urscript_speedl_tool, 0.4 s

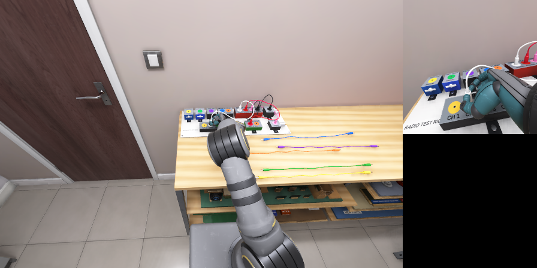R 48 589 645, -74 58 34, 40 -1 91, 2, tips 15 27 90, 16 47 91, 6 37 53. Base. Camera 646, 0 73 68, 100 0 0

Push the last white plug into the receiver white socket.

speedl(in_tool([-0.009, -0.001, 0.008, 0.00, 0.00, 0.00]), a=5)
rq_move(255)
set_thumb([0.004, 0.041, -0.030])
set_index([0.009, -0.034, -0.032])
set_middle([0.000, 0.000, 0.000])
set_base([0.000, 0.000, 0.000])
